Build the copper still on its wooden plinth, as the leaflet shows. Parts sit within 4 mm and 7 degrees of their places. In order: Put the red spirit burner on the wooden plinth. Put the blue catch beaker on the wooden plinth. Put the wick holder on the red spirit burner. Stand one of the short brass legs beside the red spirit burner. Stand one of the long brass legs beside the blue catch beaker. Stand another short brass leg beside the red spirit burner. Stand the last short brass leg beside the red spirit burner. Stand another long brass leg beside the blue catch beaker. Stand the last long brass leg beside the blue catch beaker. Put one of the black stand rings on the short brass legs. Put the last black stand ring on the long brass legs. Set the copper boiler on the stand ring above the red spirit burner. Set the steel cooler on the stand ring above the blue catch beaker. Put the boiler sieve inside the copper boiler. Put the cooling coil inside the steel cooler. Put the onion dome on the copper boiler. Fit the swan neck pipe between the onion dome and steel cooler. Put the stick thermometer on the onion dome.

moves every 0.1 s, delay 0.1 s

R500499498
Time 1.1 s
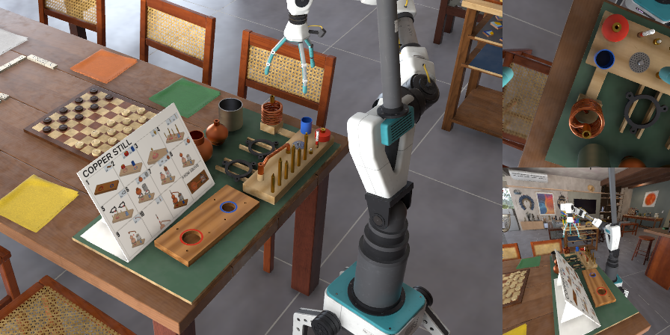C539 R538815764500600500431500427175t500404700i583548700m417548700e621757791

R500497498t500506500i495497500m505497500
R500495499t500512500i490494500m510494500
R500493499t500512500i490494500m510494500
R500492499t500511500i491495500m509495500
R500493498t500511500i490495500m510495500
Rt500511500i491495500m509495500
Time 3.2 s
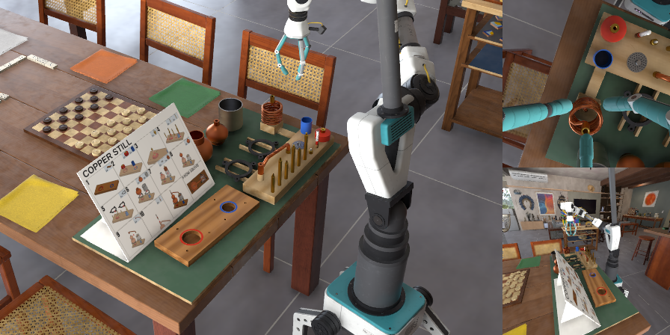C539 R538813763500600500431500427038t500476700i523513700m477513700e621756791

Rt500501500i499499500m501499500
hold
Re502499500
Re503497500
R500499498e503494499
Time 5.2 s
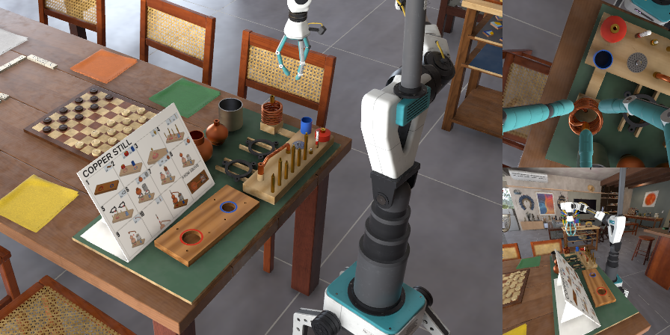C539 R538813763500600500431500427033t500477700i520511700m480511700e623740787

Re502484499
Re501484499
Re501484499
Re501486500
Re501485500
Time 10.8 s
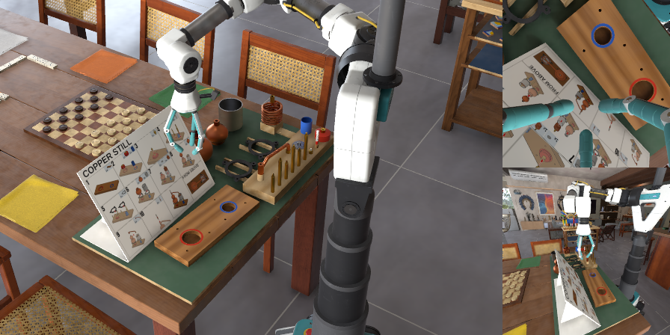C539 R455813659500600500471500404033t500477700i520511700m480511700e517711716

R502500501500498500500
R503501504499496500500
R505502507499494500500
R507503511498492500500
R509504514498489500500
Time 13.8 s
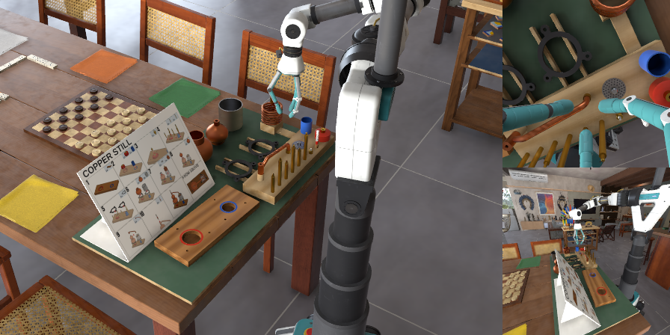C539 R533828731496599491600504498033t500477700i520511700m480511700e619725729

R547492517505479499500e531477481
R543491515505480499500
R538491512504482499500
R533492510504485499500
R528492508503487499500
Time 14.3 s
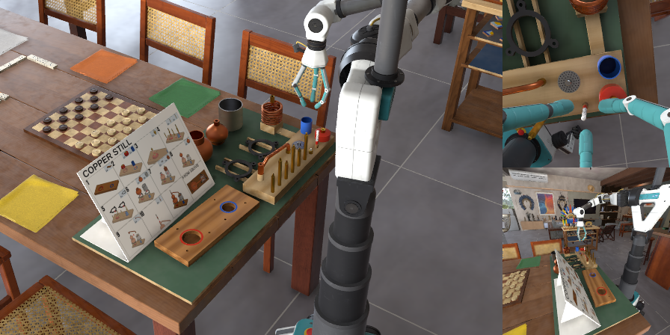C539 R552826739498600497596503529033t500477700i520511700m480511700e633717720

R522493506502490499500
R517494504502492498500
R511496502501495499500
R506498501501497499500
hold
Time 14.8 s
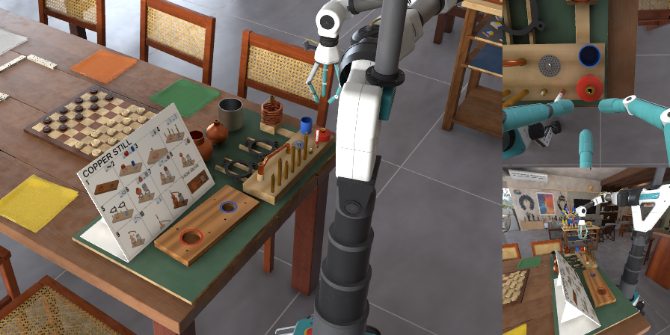C539 R562823742500600500591500542033t500477700i520511700m480511700e639714715

hold
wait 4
R499498498
R498498498
hold
hold
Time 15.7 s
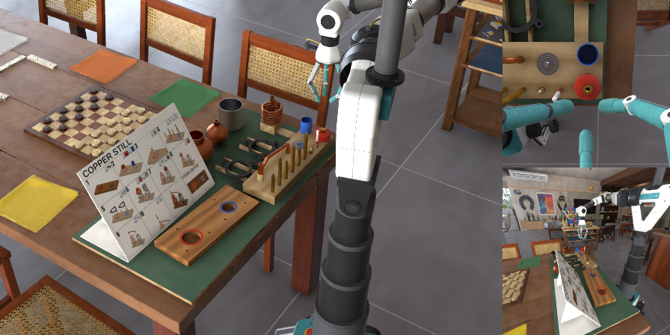C539 R562823742500600500590500543033t500477700i520511700m480511700e639714715

hold
R500506498
R500515499
R501529499
R500541500
R501549500
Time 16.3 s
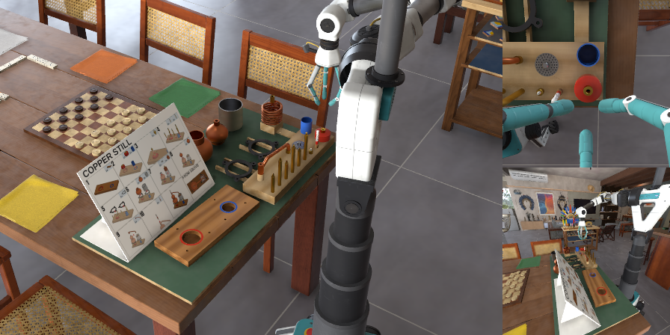C539 R562828742500600500590500543033t500477700i520511700m480511700e637714716

R502552500e478513517
R502550500e478516516
R502546499
R501537499
R501527499t500504500i497498500m503498500
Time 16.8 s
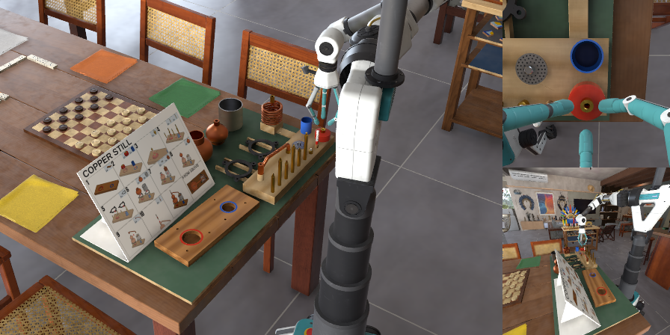C539 R563846742500600500590500543033t500477700i520511700m480511700e629719723

R500516499t500506500i495497500m505497500
R500508498t500506500i495497500m505497500
Rt500506500i495497500m505497500
R500500498t500506500i495497500m505497500
Rt500506500i495497500m505497500
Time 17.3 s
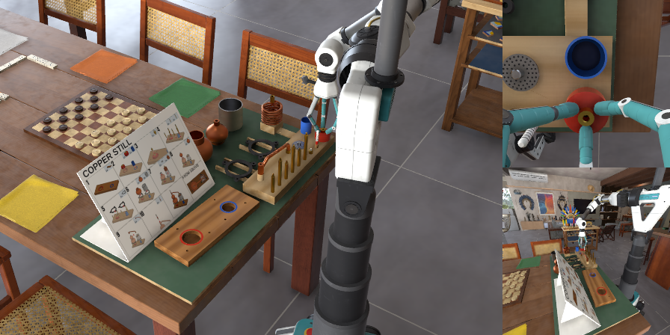C539 R563856743500600500590500543019t500485700i514508700m486508700e625721725

Rt500501500i495497500m501500500
Rt500505498i494497498m506497498
Rt500509496i490494495m511494495
R500496498t500513495i486492493m516491493
R500487499t500512496i486492494
R500472499t500511496
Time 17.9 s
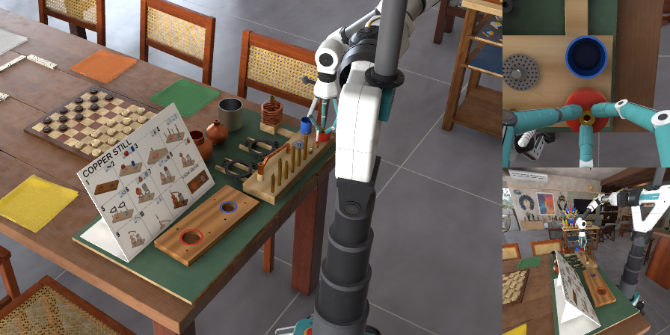C539 R563856742500600500590500543013t500488699i511506699m488507699e625721725

R500455498m514492495e523490485
R500444498e526489482
R497443497e524490483
R487451492e512494491
R472464482e495501503
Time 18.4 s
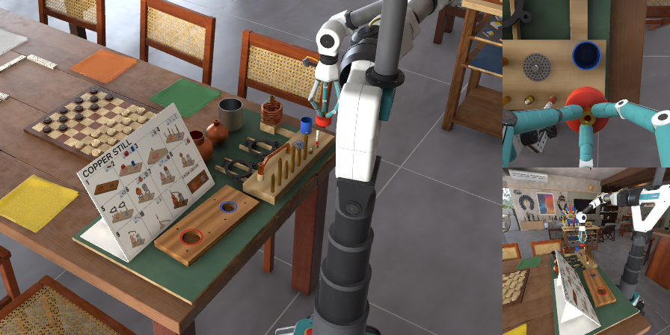C539 R563837742500600500590500543012t500489699i511507699m489506699e633717720

R457476472
R447486464
R444492459
R444497456
R445499454
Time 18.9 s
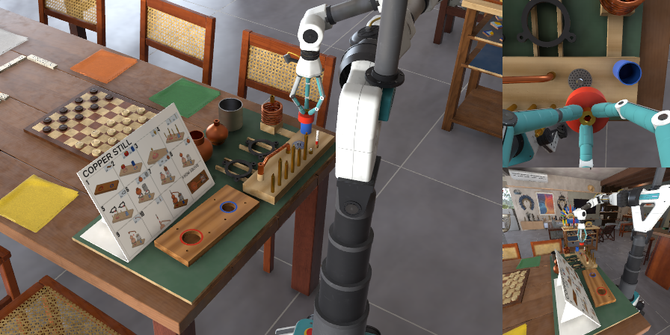C539 R547830732500600500590500543012t500489699i511507699m489506699e626718724

R446501453
R447502451
R448504450
R449504449
R450505448t500509497m515493494
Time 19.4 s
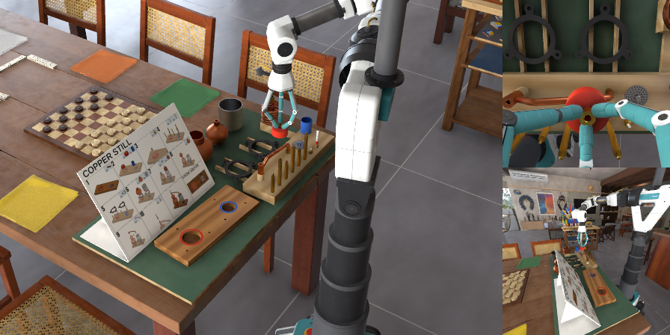C539 R522831712500600500590500543012t500489699i511507699m489506699e603726735

R451505448e432516508
R453506447e430515503
R454507447
R455508446
R455508445
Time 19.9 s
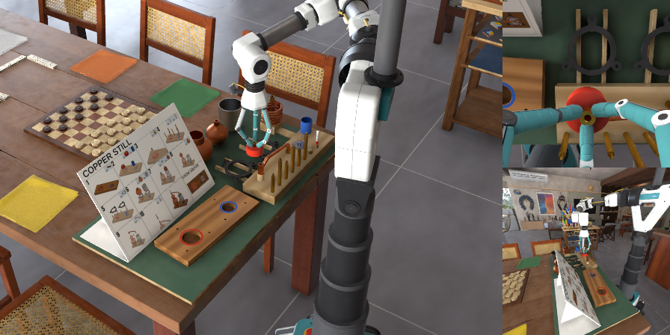C539 R503833693500600500590500543012t500489699i512506699m489507699e574733738

R456509444
R457509443
R458510443
R459511442e437516471
R460512442
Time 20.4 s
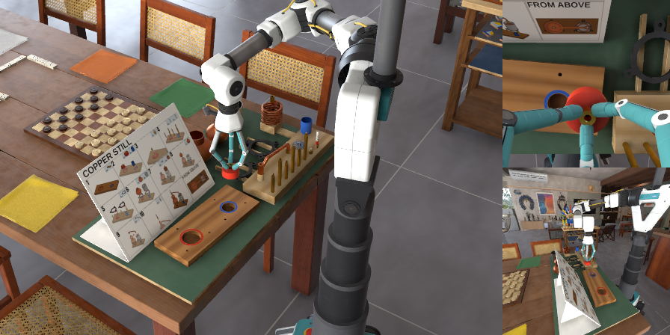C539 R483838668501600500590499543012t500489699i512506699m489507699e544742731

R462513442
R463515441
R465516441
R466518440
R469520441
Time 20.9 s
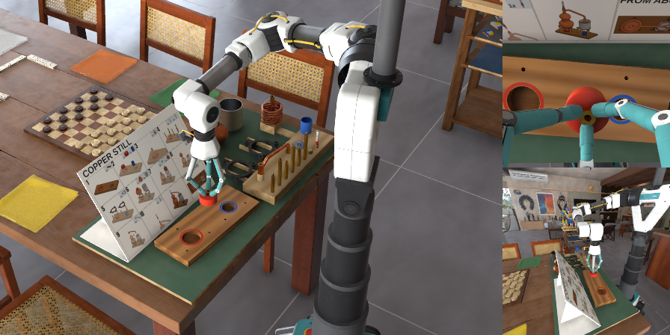C539 R467845645501600500590499543012t500489699i512506699m489507699e519749715

R472524442i484493494
R478524450
R486523464
R493517479
hold
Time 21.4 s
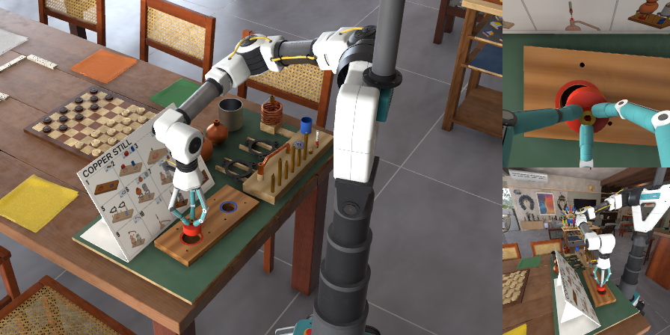C539 R456855625501600500590499543012t500489699i511507699m489507699e504758696

R500503496
hold
hold
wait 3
R501499499
R502499499
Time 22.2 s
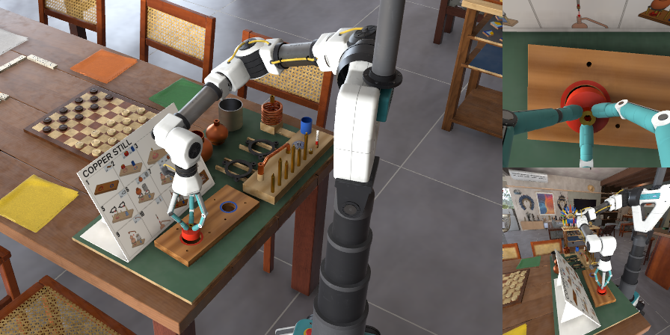C539 R456856623500600500590500543012t500489699i511507699m489507699e503759694

hold
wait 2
R500500498501500499500
R499502498501500498500
R499503497501500498500
R499504497501500498500
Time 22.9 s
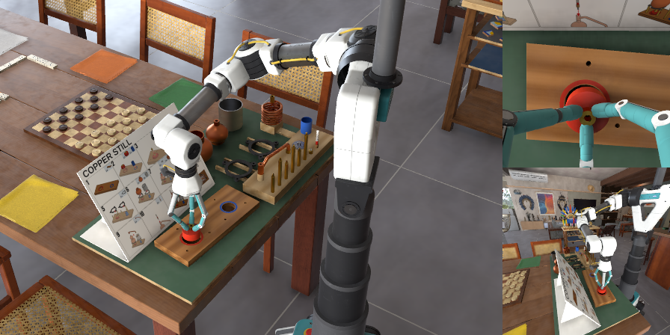C539 R456857623501600500590499543012t500489699i511507699m489507699e503759694

R500506497
R500508498501500499500
R500510499
R500510499
R501507499
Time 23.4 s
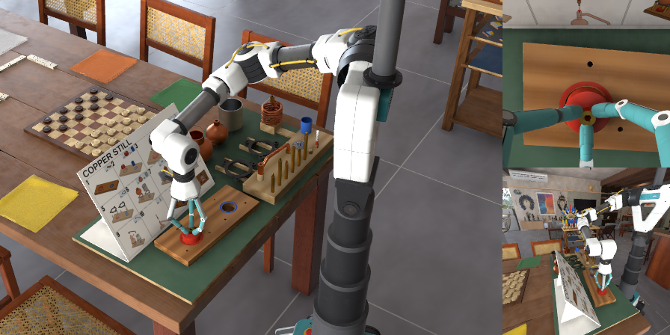C539 R456860623503600501590496543012t500489699i511507699m489507699e502761691

hold
hold
Ri484491493
hold
hold
